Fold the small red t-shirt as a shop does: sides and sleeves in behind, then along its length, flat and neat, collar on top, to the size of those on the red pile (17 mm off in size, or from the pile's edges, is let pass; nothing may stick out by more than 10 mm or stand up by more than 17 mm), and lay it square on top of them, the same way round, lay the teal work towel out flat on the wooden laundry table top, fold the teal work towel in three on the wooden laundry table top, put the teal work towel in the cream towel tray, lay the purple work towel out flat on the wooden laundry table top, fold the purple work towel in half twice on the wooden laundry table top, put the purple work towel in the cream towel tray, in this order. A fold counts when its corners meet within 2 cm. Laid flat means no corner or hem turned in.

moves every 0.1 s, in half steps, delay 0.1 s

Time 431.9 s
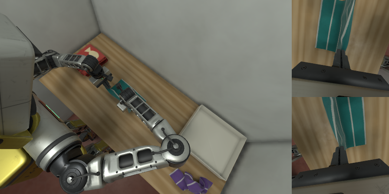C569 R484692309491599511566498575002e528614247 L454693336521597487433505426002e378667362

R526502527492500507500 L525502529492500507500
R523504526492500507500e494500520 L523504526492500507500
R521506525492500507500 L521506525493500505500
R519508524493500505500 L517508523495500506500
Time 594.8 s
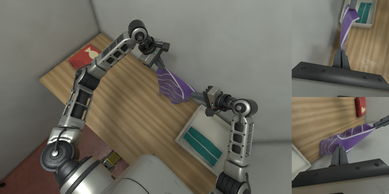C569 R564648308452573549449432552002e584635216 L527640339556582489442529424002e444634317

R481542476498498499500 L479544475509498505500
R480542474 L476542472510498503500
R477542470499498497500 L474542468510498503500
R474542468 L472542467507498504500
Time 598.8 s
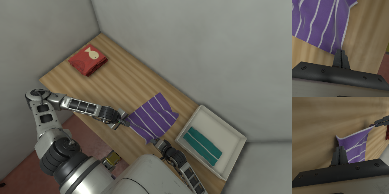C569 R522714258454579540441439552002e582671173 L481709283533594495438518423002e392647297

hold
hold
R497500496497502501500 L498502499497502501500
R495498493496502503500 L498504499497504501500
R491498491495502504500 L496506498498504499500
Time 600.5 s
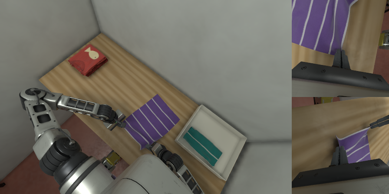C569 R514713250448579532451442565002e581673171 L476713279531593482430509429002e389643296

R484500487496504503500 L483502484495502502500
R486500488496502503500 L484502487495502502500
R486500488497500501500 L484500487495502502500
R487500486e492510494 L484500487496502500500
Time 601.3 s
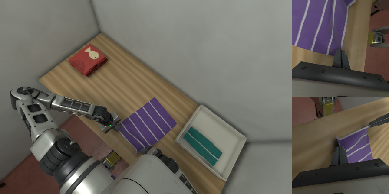C569 R508713244446579530454443568002e578675169 L469713273530592474428503430002e386637295

R491500491 L489500490496500500500
R491500491 L489500492496500500500
R493500492498500499500 L490500493
R494500495 L492500494497500501500
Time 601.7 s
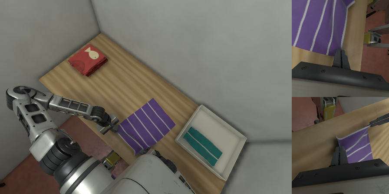C569 R506713242447579530454443568002e578676168 L466714271530591471428501430002e385634294

R496500495 L494500495
hold
L498500499
hold
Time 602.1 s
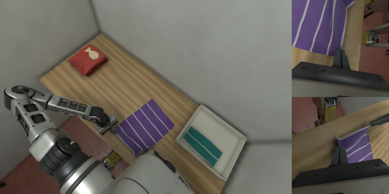C569 R505713241447580529453444568002e577676168 L465713270530591470428500430002e384633294

R500500500
hold
R497502496 L498502499
R497502494 L499506497501502498500
R496504491501502498500 L499508497504504497500
R496504491 L496508498505504498500
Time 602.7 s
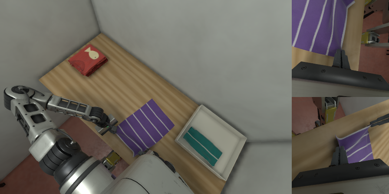C569 R504714240447580529453444568002e577677168 L465714269530591470428501431002e384633294

R494506490500502500500 L496508498504504500500
R496508491 L497510496504504500500
R497510492500504500500 L497512496
R498512495 L497512496503502499500
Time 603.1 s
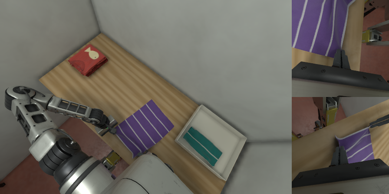C569 R503715239447580530454444569002e576677166 L465716269530591473426504433002e384634294

R498512495 L496512498
R497512496498502499500 L498510499
R498510499 L498508499502500501500
R500508500500500500500 L498506499
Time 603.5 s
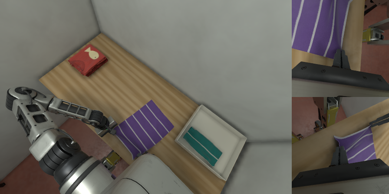C569 R503718237448580531455444570002e575678164 L464719268530592473425505434002e384635294

L498504499
R501502498 L500502500
hold
hold
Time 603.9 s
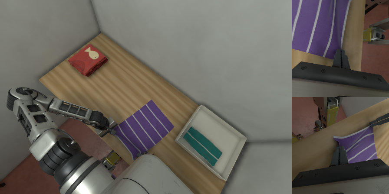C569 R503719237448580531455444570002e575678164 L464719268530592474425505434002e384636294

hold
R501498498500500500510 L498500499500500500512
R503496499500500500518 L498498499500500500522
R503494499 L497496496
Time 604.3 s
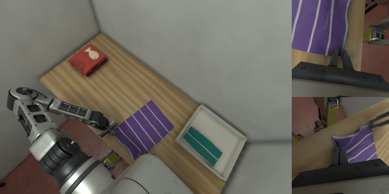C569 R503719237448580531455444570002e575678163 L464720268529592474425505434015e384636294

R504494497 L496496495496500503504
R505496496 L494498495
R505498494 L496496495498500504500
R509496491 L497494494495500506500
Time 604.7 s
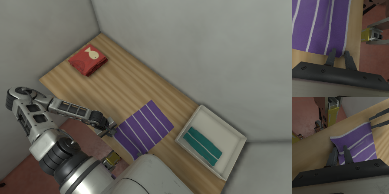C569 R503718237448580531455444570020e576677163 L463719267528592473425503433028e384635294

R510496489 L496490495494500508500
R513492489498500499500 L495488497494500508500
R515488485496500498500 L495484497491500509500
R517482484496498495500 L495480497489500512500
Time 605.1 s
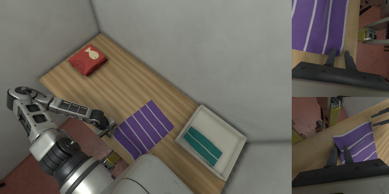C569 R506717234448580530455444570020e578675160 L462717266524592469425497433028e384635294

R520478488494498495504 L496476500486500518500
R519472494492498494500 L497472505485502519500
R516466499489496492508 L501470507488502519503
R513464509488496489500 L506468510490502519500
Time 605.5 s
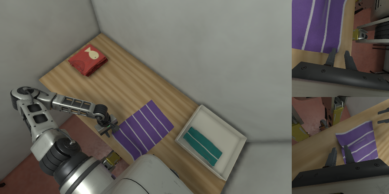C569 R510712232451583526452449572024e581672161 L461712266513591460426482435028e386638295

R513466514488496489500 L508470511492502519500
R509478509 L505482507496502512500
L502494501500500504500
hold
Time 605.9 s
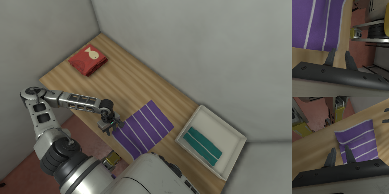C569 R512705234456588518447458574028e583671170 L462706268501589455428469437031e391643298

hold
hold
hold
R495502502496498495500
R486502504490498493500
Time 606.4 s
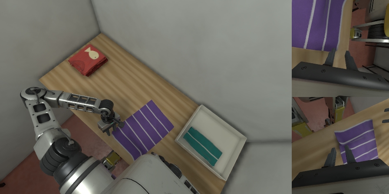C569 R512705234457588518447459574028e583671170 L462706268501589455429469437031e391643298

R479504505488496493500
R478506502485496494500
R476506503484496492500
R473508504484494492500
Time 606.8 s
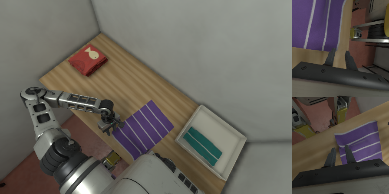C569 R509706234460591510444468576028e580674180 L462706268501589455429469437031e391643298

R471512503484494492500
R472514501481496492500
R472514501480494492500
R471518503480494492500
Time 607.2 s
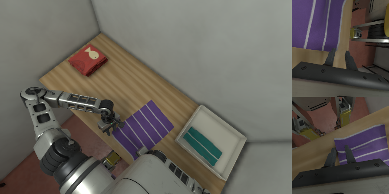C569 R502709235467594494439483577028e574676192 L462706268501589455429469437031e391643298

R471522503481494492500
R472522501482494495500
R479522500486494497500
R487524500492496498500
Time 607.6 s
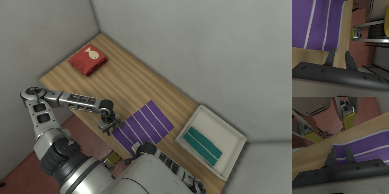C569 R496713236472594479434497576028e566678202 L462706268501589455429469437031e391643298

R494524499496498498500
R498522499
R500520500
R500516500
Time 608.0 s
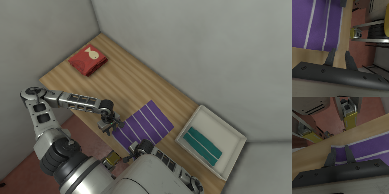C569 R494718235473593476433500575028e564679204 L462706268501589455429469437031e391643298

R500508500
hold
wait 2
R500502500
hold
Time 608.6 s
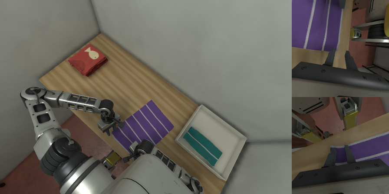C569 R495720235473593476433500575028e564680203 L462706268501589455429469437031e391643298

R500502500
R500502500
R498504499
R496504495
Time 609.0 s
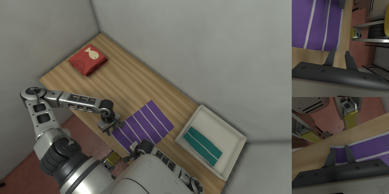C569 R494720235473593476433500575028e564680203 L462706268501589455429469437031e391643298

R492502494
R492502494
R492504494
R493504492
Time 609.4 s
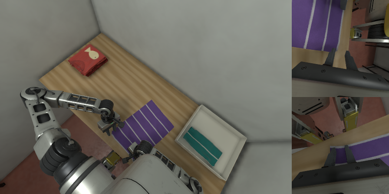C569 R493721235473593476433500575028e563680203 L462706268501589455429469437031e391643298

R493504492
R493504492
R491504491
R491502491
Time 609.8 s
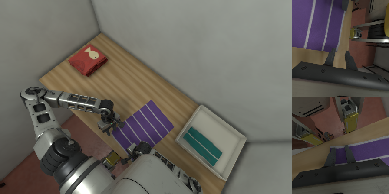C569 R492721233473593477434500575028e563681203 L462706268501589455429469437031e391643298

R491502491
R493504492
hold
hold
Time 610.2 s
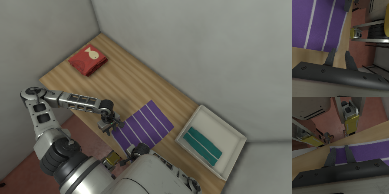C569 R490721232473593477433500575028e562681202 L462706268501589455429469437031e391643298

hold
R499500497
R499496497
R500490500
R499486502
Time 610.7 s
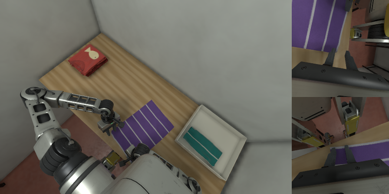C569 R490720231473593476433500575028e562681202 L462706268501589455429469437031e391643298

R500486500
R500486500
R502482501
R503480504
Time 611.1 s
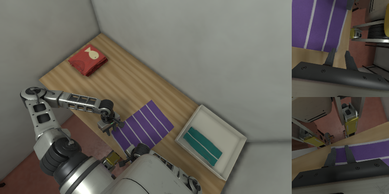C569 R490717231473593476434500575028e562681203 L462706268501589455429469437031e391643298

R510478512501500498500e511482517
R516476522502502496500e519468528
R523474530502502496500
R528476537503500495503 L500500500500502500500
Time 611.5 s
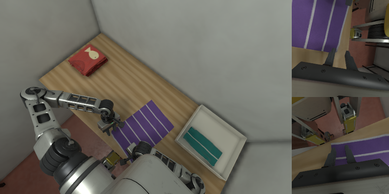C569 R493712235475594478434500575028e565677207 L462706268501589455429469437031e391643298

R535478545505500494500e516468524 L503500499503506499500
R539482554506500492500e524454531 L504500500505510498500
R546486567507502490500e520452531 L505498498507516499500
R551488579510502489500 L505496498507518499500
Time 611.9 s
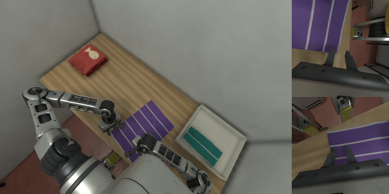C569 R501708245480596481434501575031e569669213 L463706268499591458425471440031e392645298

R555490588511502488500 L508498497507520499500
R555492588511502488500 L508498497509522500500
R549494578510500489500 L508498497512524499500
R543496568509500491500 L511498497512524499500
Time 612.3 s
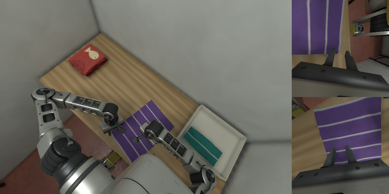C569 R512705264488599489435501576031e570661219 L464705268493593464416475451031e396650300

R540500562508500493500 L512496495512526499500
R537500558506500492500 L512496495513528498500
R534500552506500492500 L512498495513530498500
R531500548505500494500 L514500494513532498500
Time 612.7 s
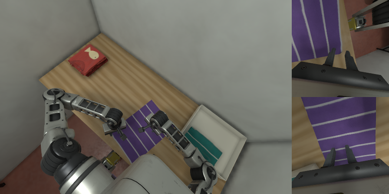C569 R521705277493600494435501576031e569656223 L467704267488596475408480467031e403656301

R527500543505500496500 L517500493513532498500
R524500540505500496500 L515498492508534497500e544514512
R522500536505500496500 L516500490505534496500e537500515
R520500531505500496500 L518500491501536494500e532500512
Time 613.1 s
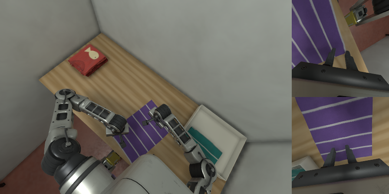C569 R526705285496600497435500576031e567652227 L470704265486598485402484487031e413661303

R517500527 L518500491499536493500
R515500524504500497500 L518500491499536493500e528500510
R512500520 L521500491499536493500e533492515
R510500515 L522500489499536493500e533496511
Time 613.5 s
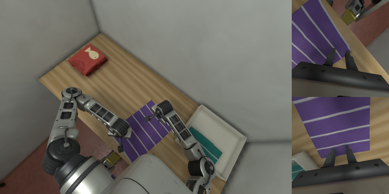C569 R530705292499600499435500576031e565651229 L474704263487599490402489517031e419661306

R504500509501500498500 L519500490500534496500e531502505
L519500490500532496500
L522500489499532493500
L522500489499532493500e529496509
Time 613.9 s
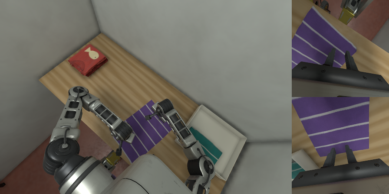C569 R531705294500600500435500576031e564650230 L479704261489599493409493542031e426661307

L519502490500530496500e532486512
L518502491500526496500e529490509
L519500490498524495500
L516500490498524495500
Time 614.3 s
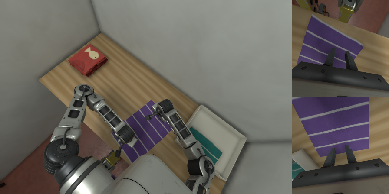C569 R531705294500600500435500576031e564650230 L483705259492600494420497560031e433659309

L514500491500522496500
L514500491499520497500
L513500493499518497500
L512502495499514497500
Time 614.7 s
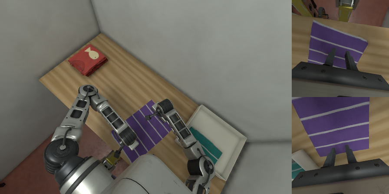C569 R531705294500600500435500576031e564650230 L486705257494600495430499571031e437660309

L506502497501508498500
L503500499
hold
hold
L495504502499500502497
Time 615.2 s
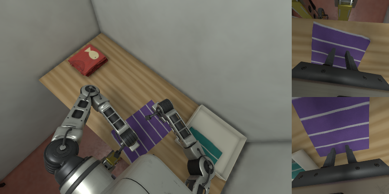C569 R531705294500600500435500576031e564650230 L487705256495600496435500576031e439660309

L488510505496500503495
L483514507495500504495
L480516508495500504495
L477518508495500504495
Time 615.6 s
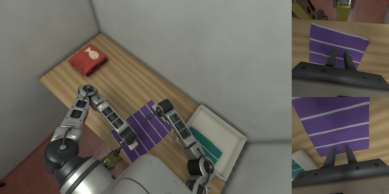C569 R531705294500600500435500576031e565650230 L485707257493600494435500576023e436660309

L475518509495500504495
L473520513496500507495
L471522512497500505495
L468522513495500504496
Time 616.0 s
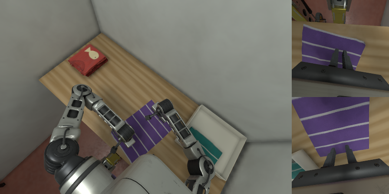C569 R531705294500600500435500576031e565650230 L481710259490599491435500576013e429659309

L468520513496500503497
L468520513499500502497
L468520513499500502500
L468520513
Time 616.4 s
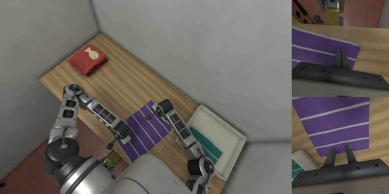C569 R531705294500600500435500576031e565650230 L473715262487598488435500576001e420657308

L471518512499500502500
L474514511
L475510509
L477508508
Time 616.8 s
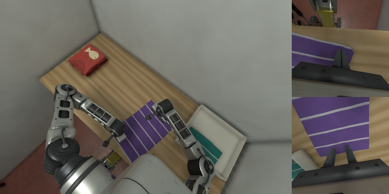C569 R531705294500600500435500576031e565650230 L467719265485598487435500576001e413654307

L482506509
L486504506
L486502506
L486500506
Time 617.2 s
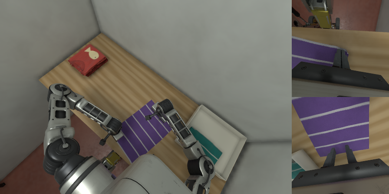C569 R531705294500600500435500576031e565650230 L463721267485598487435500576001e408652306

L486498506
L486500504
L486500504
L487500507
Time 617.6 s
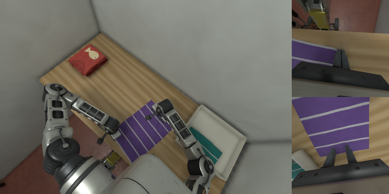C569 R531705294500600500435500576031e565650230 L460720268485598487435500576001e404649305

L487500507
L486500506
L486500504
L492500503
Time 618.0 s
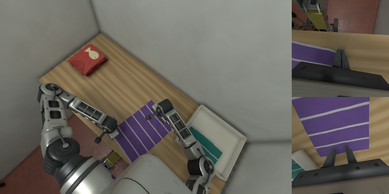C569 R531705294500600500435500576031e565650230 L457720269485598487435500576001e401647304

hold
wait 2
L500502500
L500506500
L500508500
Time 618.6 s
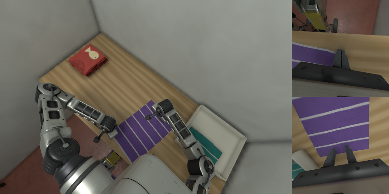C569 R531705294500600500435500576031e564650230 L455721269485598487435500576001e400646303

L500508500
L500506500
L500508500
hold
L500506500
hold
hold
L500504500
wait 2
L500506500
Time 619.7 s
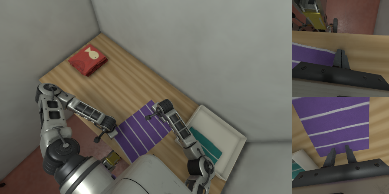C569 R531705294500600500435500576031e564650230 L455721269485598488435500576001e400647303

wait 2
L502496501
L504488502
L508480502
L515476501499500502508
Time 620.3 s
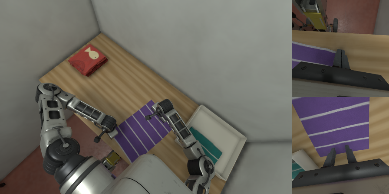C569 R531705294500600500435500576031e565650230 L456720270485598487435500576001e400646304

L525478500
L531480496499500502506
L535482494500500500500
L536484492501500498507
